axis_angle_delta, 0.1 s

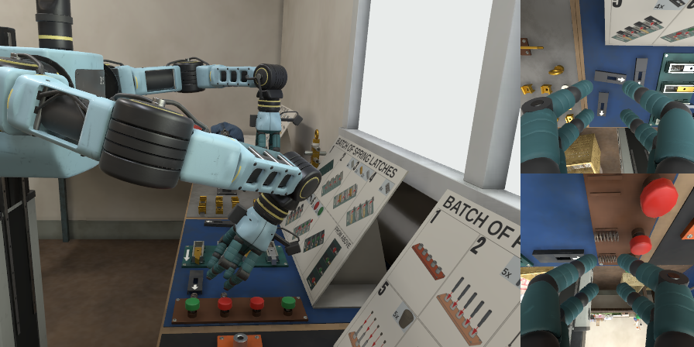R 385 -203 66, -57 1 -82, -1 -100 0, 20, tips 19 -18 131, 19 18 131, -19 18 131, -19 -18 131. L 507 196 190, 0 0 -100, 0 -100 0, 30, tips 18 23 131, 19 -23 131, -19 -23 131, -19 23 131. Base. Camera 371 -888 419, 11 97 -24, 99 -10 4

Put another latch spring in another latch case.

right position: 0.0 0.2 -1.8; rotation: 0.00 0.02 1.00 2.8; gripper: 2.0; index: 0.0 0.0 0.0; middle: 0.0 0.0 0.0; ring: 0.0 0.0 0.0
left position: 0.0 0.0 0.0; gripper: 3.0; thumb: 0.0 0.0 0.0; index: 0.0 -0.1 0.0; middle: 0.0 0.0 0.0; ring: 0.0 0.0 0.0
base: 0.0 0.0 0.0
